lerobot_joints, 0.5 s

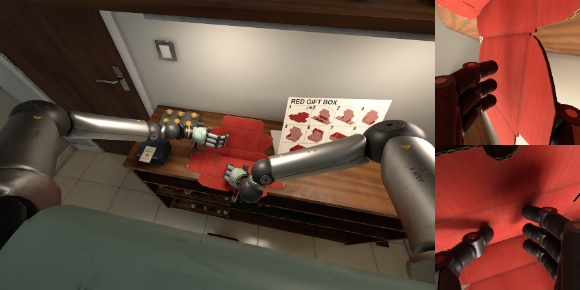R joints 78 18 -124 115 -38 -62 83, 455 -6 27, 59 20 -78, 0 97 25, 33, tips 0 -25 144, 23 25 146, 0 25 146, -23 25 146. L joints 73 48 -119 90 15 25 -6, 578 77 118, 29 -90 -32, 88 38 -27, 23, tips 0 20 145, 23 -20 147, 0 -20 147, -23 -20 147. Torso joints 841. Base. Head 11 55. Camera 124 15 707, 56 11 -82, 19 -98 0
{"right_j1.pos": 77.8, "right_j2.pos": 18.0, "right_j3.pos": -124.0, "right_j4.pos": 115.0, "right_j5.pos": -38.4, "right_j6.pos": -61.8, "right_j7.pos": 82.5, "right_grip.pos": 26, "right_thumb_x.pos": 0.0, "right_thumb_y.pos": -25.5, "right_thumb_z.pos": 144.4, "right_index_x.pos": 23.0, "right_index_y.pos": 24.9, "right_index_z.pos": 146.4, "right_middle_x.pos": 0.0, "right_middle_y.pos": 25.4, "right_middle_z.pos": 146.5, "right_ring_x.pos": -23.0, "right_ring_y.pos": 25.4, "right_ring_z.pos": 146.5, "left_j1.pos": 73.3, "left_j2.pos": 48.4, "left_j3.pos": -119.3, "left_j4.pos": 90.4, "left_j5.pos": 14.7, "left_j6.pos": 24.8, "left_j7.pos": -6.2, "left_grip.pos": 18, "left_thumb_x.pos": 0.0, "left_thumb_y.pos": 20.5, "left_thumb_z.pos": 144.8, "left_index_x.pos": 23.0, "left_index_y.pos": -20.0, "left_index_z.pos": 146.6, "left_middle_x.pos": 0.0, "left_middle_y.pos": -20.0, "left_middle_z.pos": 146.6, "left_ring_x.pos": -23.0, "left_ring_y.pos": -20.0, "left_ring_z.pos": 146.6, "t1.pos": 841.0, "forward.pos": 0.0, "left.pos": 0.0, "turn_left.pos": 0.0, "pan.pos": 10.9, "tilt.pos": 55.0}

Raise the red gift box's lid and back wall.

{"right_j1.pos": 78.1, "right_j2.pos": 17.5, "right_j3.pos": -126.0, "right_j4.pos": 114.1, "right_j5.pos": -34.9, "right_j6.pos": -60.8, "right_j7.pos": 80.8, "right_grip.pos": 35, "right_thumb_x.pos": 0.0, "right_thumb_y.pos": -36.6, "right_thumb_z.pos": 147.5, "right_index_x.pos": 23.0, "right_index_y.pos": 25.8, "right_index_z.pos": 147.5, "right_middle_x.pos": 0.0, "right_middle_y.pos": 25.7, "right_middle_z.pos": 146.5, "right_ring_x.pos": -23.0, "right_ring_y.pos": 25.7, "right_ring_z.pos": 146.5, "left_j1.pos": 81.0, "left_j2.pos": 54.0, "left_j3.pos": -123.1, "left_j4.pos": 104.0, "left_j5.pos": 2.9, "left_j6.pos": 17.0, "left_j7.pos": -38.5, "left_grip.pos": 17, "left_thumb_x.pos": 0.0, "left_thumb_y.pos": 19.1, "left_thumb_z.pos": 143.9, "left_index_x.pos": 23.0, "left_index_y.pos": -19.6, "left_index_z.pos": 146.7, "left_middle_x.pos": 0.0, "left_middle_y.pos": -19.6, "left_middle_z.pos": 146.7, "left_ring_x.pos": -23.0, "left_ring_y.pos": -19.6, "left_ring_z.pos": 146.7, "t1.pos": 840.3, "forward.pos": -0.1, "left.pos": 0.0, "turn_left.pos": 0.0, "pan.pos": 10.8, "tilt.pos": 54.8}
